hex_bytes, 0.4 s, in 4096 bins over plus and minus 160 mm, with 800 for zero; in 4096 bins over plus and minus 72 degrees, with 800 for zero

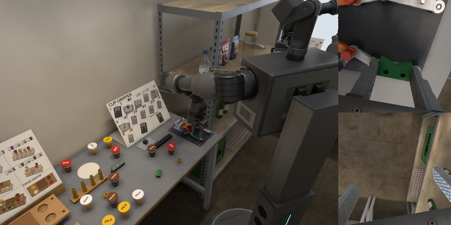R 637 507 1263, 0 100 0, -94 0 34, 110. L 166 932 1154, 0 100 0, 76 0 -65, 46. Base. Camera 983, -1 55 83, 100 1 0

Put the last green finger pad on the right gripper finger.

8008008008008008000007F980A776800800800729800800800
